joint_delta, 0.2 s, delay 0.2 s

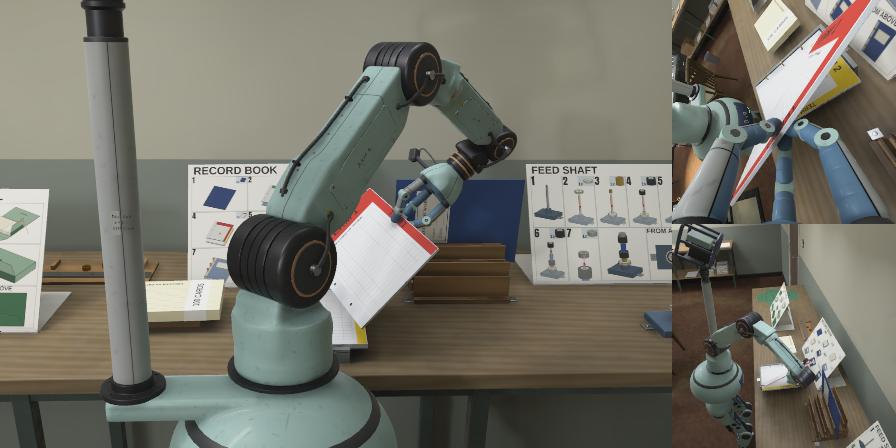R joints 44 42 78 29 101 15, 390 -229 227, -15 75 -65, 34 -58 -74, 0, tips 0 -11 146, 5 4 146, -5 4 145. Torso joints 313. Base. Camera -890 -33 683, 94 -5 -34, -5 -100 1

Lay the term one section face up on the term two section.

R521531588580476555535t500528481i469481470m530481472 B500500500
